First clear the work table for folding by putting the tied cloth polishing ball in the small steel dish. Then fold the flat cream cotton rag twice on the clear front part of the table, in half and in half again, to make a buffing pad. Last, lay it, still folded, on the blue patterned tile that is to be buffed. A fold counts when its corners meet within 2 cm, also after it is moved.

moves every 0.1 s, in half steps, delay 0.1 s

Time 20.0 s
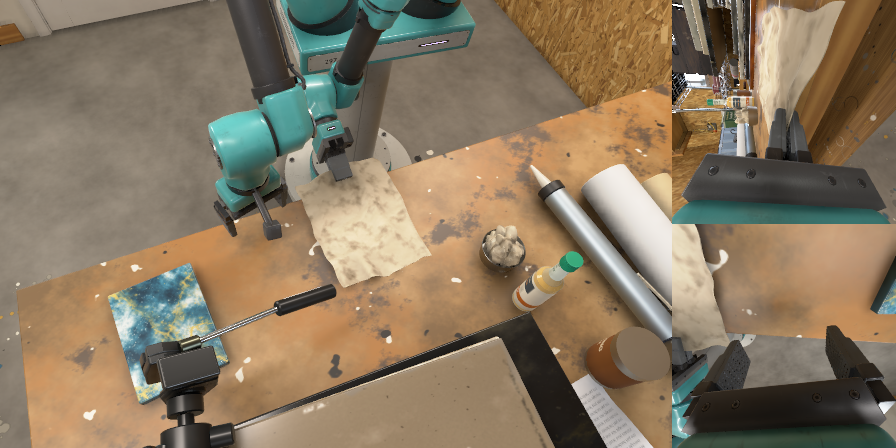C560 R471680356500600500421500439094 L514698388537532413487595529002

L496466511542500516500
L495464514543500517500
L495462514543500517500
L497460512543500517500
L496462511543500517500
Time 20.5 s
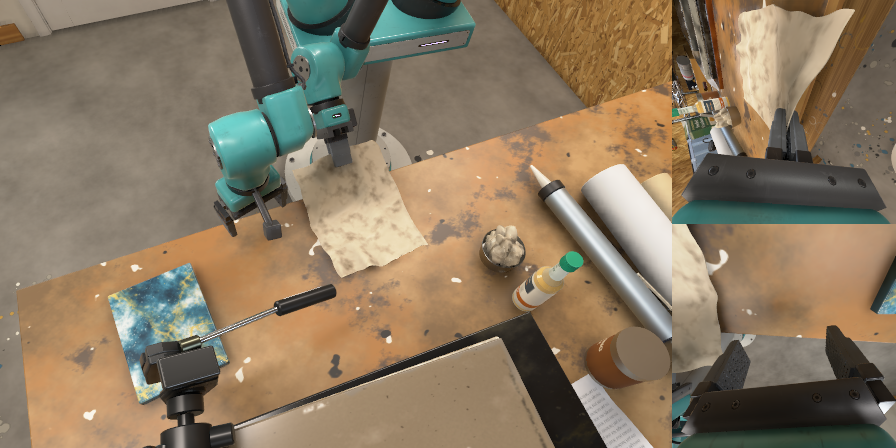C560 R471680356500600500421500439094 L512689391529566431474575561002

L496464511543500517500
L496468508540500517500
L498472507536500515500
L498478504534500512500
L500478503535498513500
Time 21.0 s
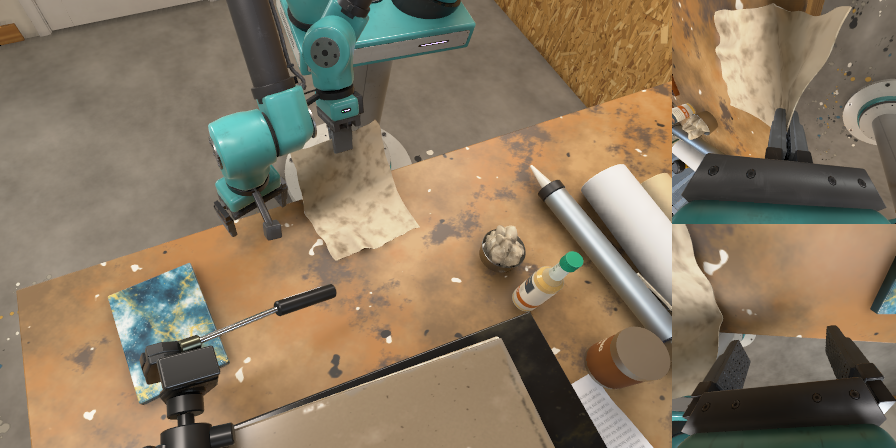C560 R471680356500600500421500439094 L511679393516591461465542584002

L501482502535498513500
L503484498538500514500
L502488493542500516500
L506494488543500517500
L508500481543500517500
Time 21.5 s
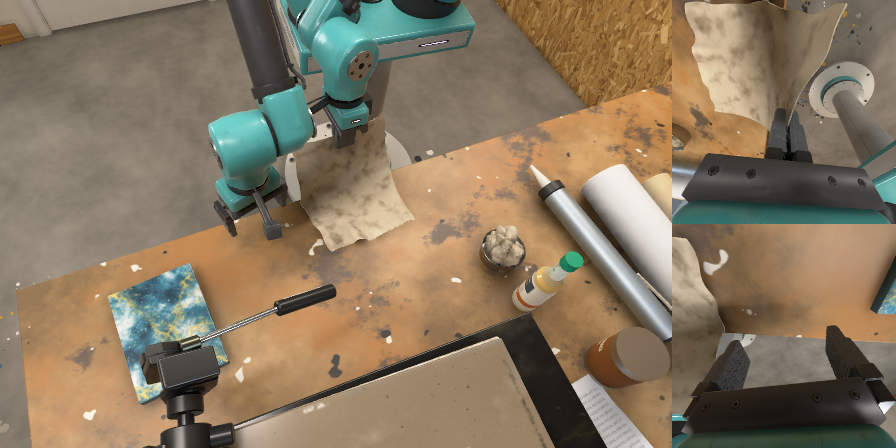C560 R471680356500600500421499439094 L512674392501600498461502592002

L511506474544500519500
L515514466544500519500
L519522458539500518500
L519526453534500515500
L521530452528500511500
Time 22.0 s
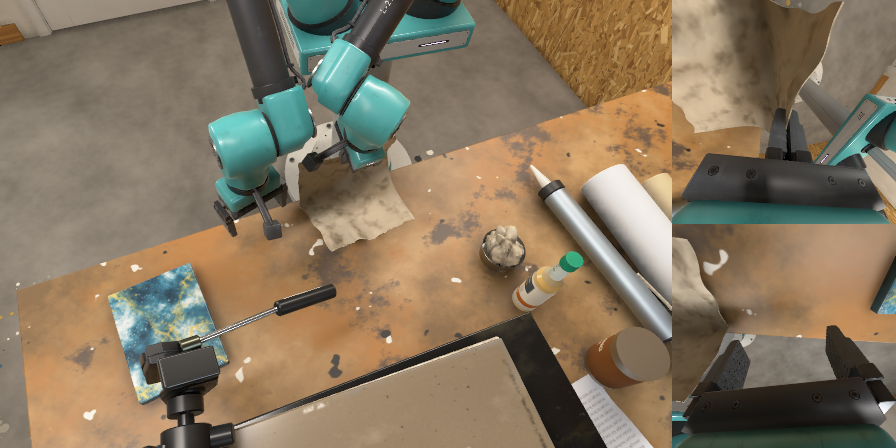C560 R471680356499600500421499439094 L515677385486593533464464586002

L521532452524500509500
L517526462518500507500
L511518474511500504500
L505508486
hold
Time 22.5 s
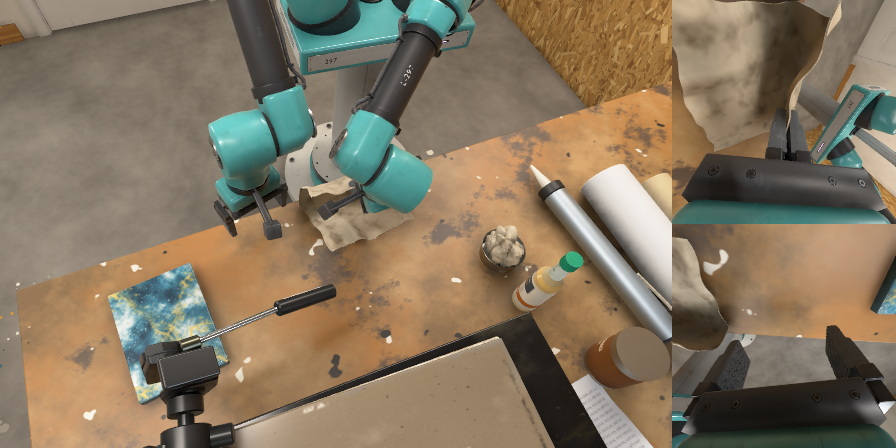C560 R471680356499600500421499439094 L520684374479583551468445577002

L500500500500500500500
hold
hold
hold
L507506490
L516514478497498500500
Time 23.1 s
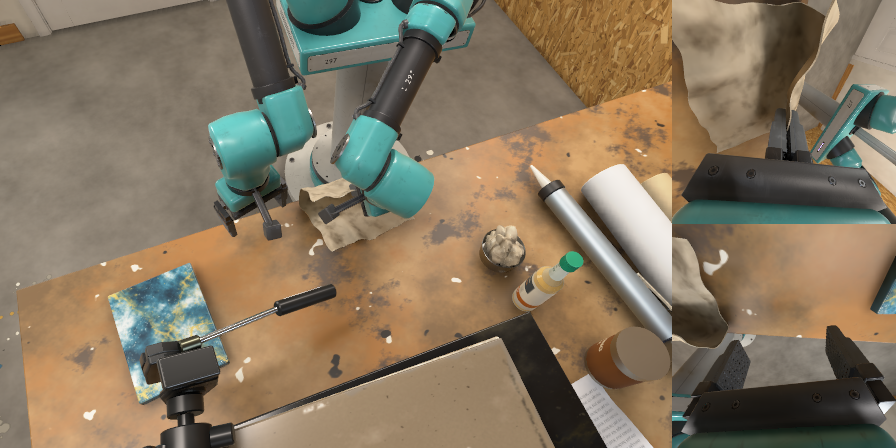C560 R471680356500600500421500439094 L520684373478583551468444577002

L525524466496496498500
L528528461493496498500
L524534462492498496500
L517530467492498496500
L512528473492500496500
